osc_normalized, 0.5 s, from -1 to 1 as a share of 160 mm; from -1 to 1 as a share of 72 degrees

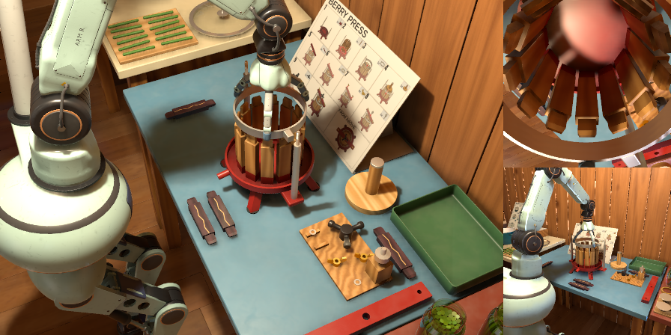R 409 -82 227, 1 0 -100, 50 -87 0, 142, tips 0 -92 140, 79 45 140, -77 44 141. Base. Camera -53 -998 1136, 28 62 -73, 91 -42 -1

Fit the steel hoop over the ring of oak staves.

[0.008, -0.005, -0.097, 0.000, 0.000, 0.000, -1.00, 0.000, 0.000, 0.000, 0.007, -0.001, 0.000, 0.000, 0.000, 0.000, 0.000, 0.000, 0.000]
